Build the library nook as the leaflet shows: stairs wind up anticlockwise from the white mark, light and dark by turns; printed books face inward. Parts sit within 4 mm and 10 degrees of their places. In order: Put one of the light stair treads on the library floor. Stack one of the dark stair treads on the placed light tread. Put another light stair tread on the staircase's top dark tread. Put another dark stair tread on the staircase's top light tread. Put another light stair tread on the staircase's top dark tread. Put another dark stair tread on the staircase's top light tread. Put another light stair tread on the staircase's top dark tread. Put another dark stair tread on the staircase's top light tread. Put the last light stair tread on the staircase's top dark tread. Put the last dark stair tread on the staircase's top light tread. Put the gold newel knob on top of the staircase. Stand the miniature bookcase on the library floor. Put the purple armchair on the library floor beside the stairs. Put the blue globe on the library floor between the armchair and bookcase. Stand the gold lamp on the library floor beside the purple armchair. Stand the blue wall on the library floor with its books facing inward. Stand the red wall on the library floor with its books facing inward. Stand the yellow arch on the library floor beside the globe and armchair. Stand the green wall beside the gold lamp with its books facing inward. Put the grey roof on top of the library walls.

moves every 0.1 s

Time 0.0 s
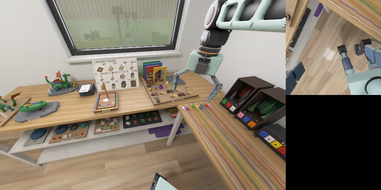C541 R554571334500600500584500446138e544504247 E533540

hold
R500498500
R500492500e500492500
R500485500e500484500
R500479500e500479500
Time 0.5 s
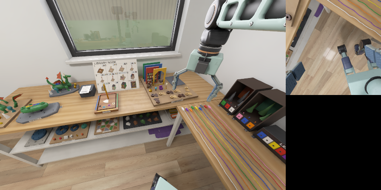C541 R554571334500600500584500446138e544505247 E533540

R500475500e500479500
R500474500e500479500
R500478500e500480500
R500481500e500480500
R500481500e500480500
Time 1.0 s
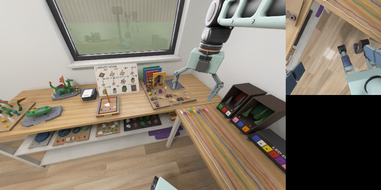C541 R554569334500600500584500446138e544505247 E533540

R500479500e500479500
R500479500e500479500
R500481500e500479500
R500480500e500479500
R500482500e500479500
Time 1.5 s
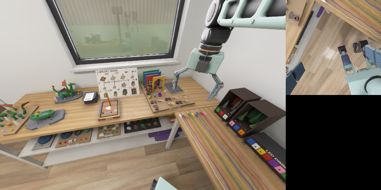C541 R554569334500600500584500446138e544505247 E533540

R500487500e500481500
hold
R500499500
hold
hold
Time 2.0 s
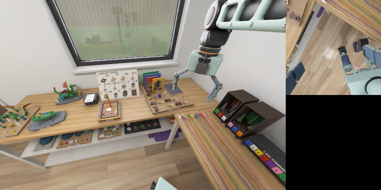C541 R554571334500600500584500446138e544503247 E533540

hold
hold
B502500506
B506500516
B511501528
B516502539
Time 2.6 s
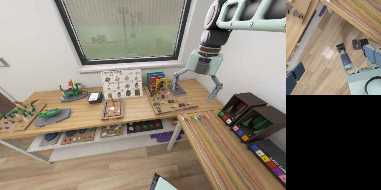C541 R554571334500600500584500446138e544504246 E533540

B520502549
B523502558
B525503566
B527504572
B529504575
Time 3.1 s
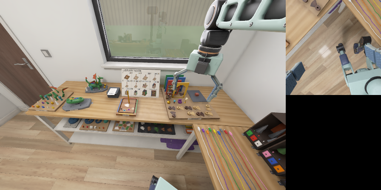C541 R554571334500600500584500446138e544504245 E533540

B530504578
B530504578
B530504577
B528503573
B526503569
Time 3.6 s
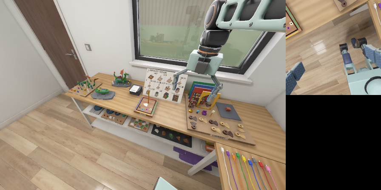C541 R554571334500600500584500446138e544504246 E533540

B524503563
B521502554
B518502545
B514501535
B509501524
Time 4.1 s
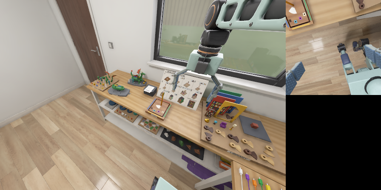C541 R554571334500600500584500446138e544503246 E533540

B504500512
B505500503
B515500499
B529500499
B542500500
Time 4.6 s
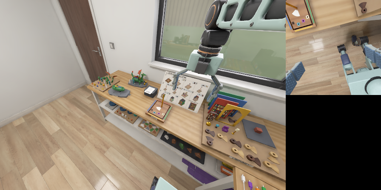C541 R554571334500600501584500446138e543503245 E533540

B552500501
B559500501
B561500501
B558500501
B551499501
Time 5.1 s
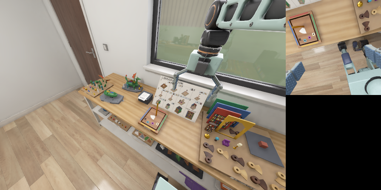C541 R554571334500600500584500446138e543504244 E533540

B542499500
B529500500
B515500500
hold
hold
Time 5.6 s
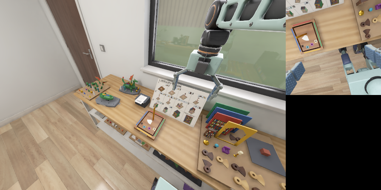C541 R554571334500600500584500446138e544504247 E533540

hold
hold
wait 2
E497501
E480507
E450517
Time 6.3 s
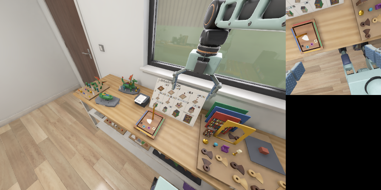C541 R552571336500600500585500447138e544503248 E532541

E416529
E390537
E379541
E387539
E411531
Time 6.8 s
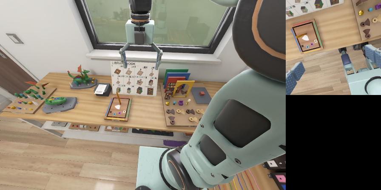C551 R490567350500600500600500498138e528500270 E501551

E446519
hold
hold
hold
hold
hold
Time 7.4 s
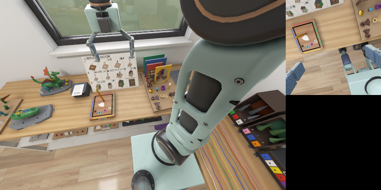C555 R468566347500600500599500517138e520499276 E490555

hold
R506500511499509500500
R514501524497520500500
R523502539496531500500
R529502548495539500500
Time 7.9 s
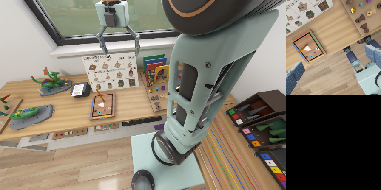C555 R476566359499600496598500482138e518500282 E490555

R533502552495543501500
R536502553496543502500
R539501552496542503500
R540501551497540504500
R542501551498538504500
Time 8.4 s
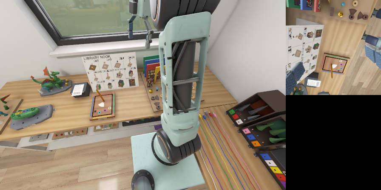C555 R496567387488599491557500418138e515508304 E490555

R543500549498536503500
R541500542499532503500
R536501535500527503500
R527499525501519502500
R518500517501512501500
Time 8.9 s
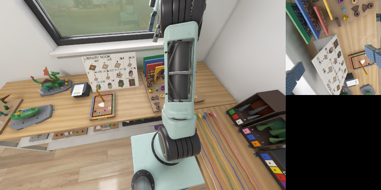C555 R515567406480598497510499401138e521518322 E490555

R509500508
hold
R500499500501500500500
hold
R500500500500500500500
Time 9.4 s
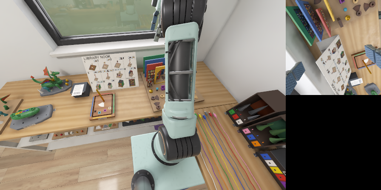C555 R516567407480598499507500400138e523519323 E490555

hold
hold
R510510497500496500500
R522520495500491501500
R533529494500486501500
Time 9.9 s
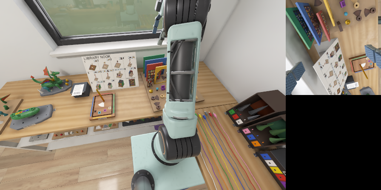C555 R523572406479598497517500401138e524519323 E490555

R538534494500482501500
R539535493499479501500
R539534493499478501500
R537532494499477501500
R537531493499475501484
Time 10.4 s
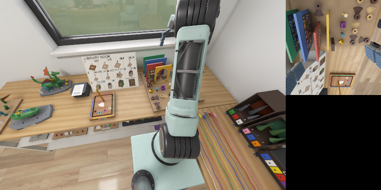C555 R543591403480597487555500416138e533522326 E490555

R537531494499474501500
R537530495499474501469
R536528495499474501500
R537528495499474500475
R537526495499474500500
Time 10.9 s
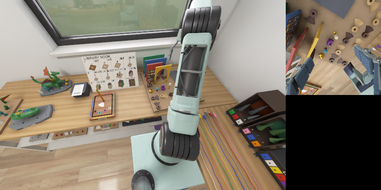C555 R563607400487596477588500452095e542530333 E490555

R536526495499473500475
R537527496499473500500
R538526496499474500475
R539526496498474500500
R540527495498474500477
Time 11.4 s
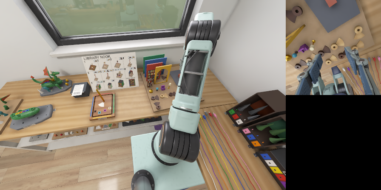C555 R584621397500595470600500500056e550539338 E490555

R539528495499475500500
R539529495499475499500
R536534494499477499500
R532539492499478499500
R526542489499480499500
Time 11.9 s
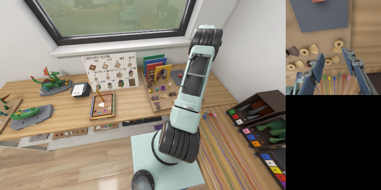C555 R603640393513595471591500542046e556545339 E490555

R518540489500483499500
R510533491500488499500
R506522494500493500500
R502511497
hold
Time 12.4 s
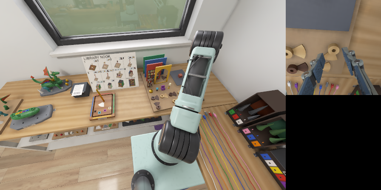C555 R608653390518595473583501556046e558547340 E490555

hold
hold
R502507499
R504515497500501499500
R504519495
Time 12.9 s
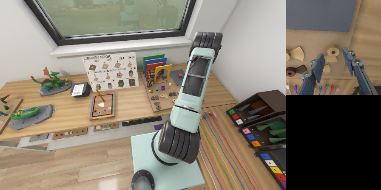C555 R609657389518594473583500555046e559548340 E490555

R503517495
R503514496
R502511497
R501506498
R500502499
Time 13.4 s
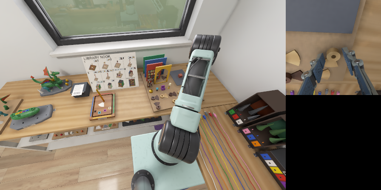C555 R610662387519594473583500555046e560551341 E490555

hold
R500500500500500500474
hold
hold
hold
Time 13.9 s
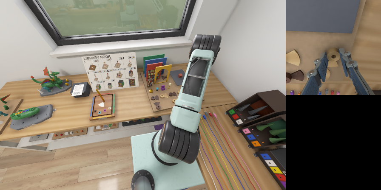C555 R610662387519594473583500555030e560551341 E490555

hold
hold
hold
hold
R495490501
R488480501500501501500
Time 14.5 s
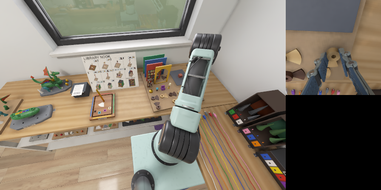C555 R608660387518594473583500555029e559550341 E490555

R471472500500502500500
R455471496500502500500
R444471494500503500500
R441474491499503500500e465470488
R440477490499504500500
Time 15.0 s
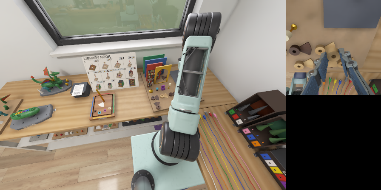C555 R582645385518595473586499551029e545533335 E490555

R439479490499504501500
R439480490499504501500
R440481490499505500500
R439481489499505500500
R438482489499505501500
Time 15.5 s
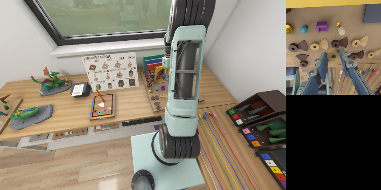C555 R549634379515594471590499544029e529522327 E490555

R438483489499505501500
R438484488499505500500
R439484488500505500500
R439485489500505501500
R438485488499505501500
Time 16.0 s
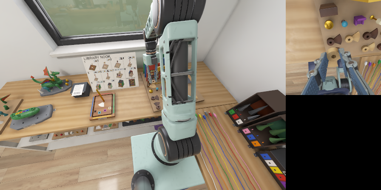C555 R515626373512594470593499536029e518516319 E490555

R438486489499505500500
R437486488499505500500
R438487488500505501500
R439488488500505501500
R438488488500505501500
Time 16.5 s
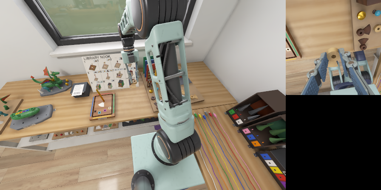C555 R481618366510594468596499527029e507516315 E490555

R437490488500505500500
R437490488500505500500
R437491488499504501500
R437492488499504501500
R436495488500504501500
